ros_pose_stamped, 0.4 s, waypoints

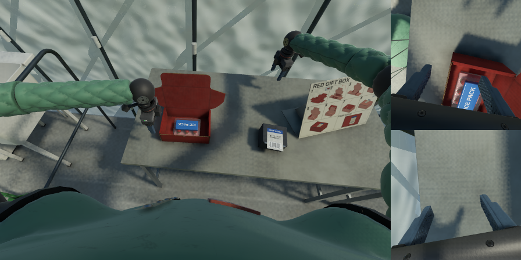R 966 -433 106, 0 0 -100, -97 -25 0, 77. L 536 213 172, 0 0 -100, 100 -1 0, 78. Base. Head 3 60. Camera 133 6 832, 50 3 -87, 6 -100 0
right_pose: {position: {x: 0.9660, y: -0.4333, z: 0.1060}, orientation: {x: 0.792, y: -0.611, z: 0.001, w: 0.001}}
right_gripper: {position: 0.0769}
left_pose: {position: {x: 0.5359, y: 0.2134, z: 0.1720}, orientation: {x: -0.711, y: -0.704, z: 0.001, w: 0.000}}
left_gripper: {position: 0.0776}
base: {forward: 0.0000, left: 0.0000, turn_left: 0.000}
head: {pan: 0.056, tilt: 1.042}

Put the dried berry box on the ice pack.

right_pose: {position: {x: 0.9660, y: -0.4326, z: 0.1058}, orientation: {x: 0.792, y: -0.611, z: 0.001, w: 0.000}}
left_pose: {position: {x: 0.5356, y: 0.2142, z: 0.1720}, orientation: {x: -0.712, y: -0.702, z: -0.003, w: 0.002}}
base: {forward: 0.0006, left: -0.0857, turn_left: -0.001}
head: {pan: 0.054, tilt: 1.041}
